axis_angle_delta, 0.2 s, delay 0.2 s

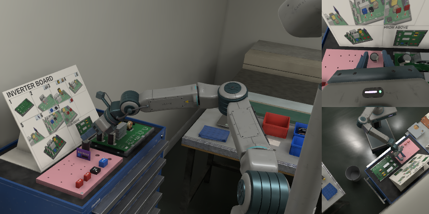R 755 29 74, 63 33 -70, 46 -89 0, 42. Camera -254 813 723, 60 -71 -38, -73 -67 9

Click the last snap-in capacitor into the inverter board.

position: 0.1 0.3 -0.9; rotation: 0.11 -0.25 0.96 2.6
